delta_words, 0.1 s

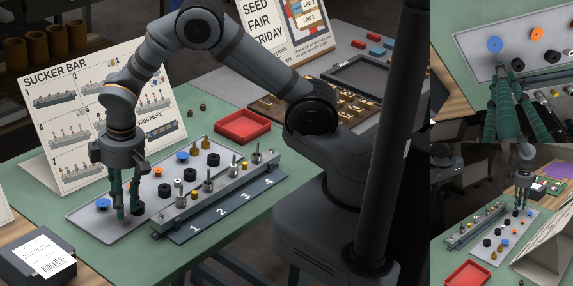R -159 1003 1308, 0 100 0, 16 0 99, 30. Camera 1046, 3 53 85, 100 -5 0

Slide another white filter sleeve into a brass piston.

R down 3 tipaway 0
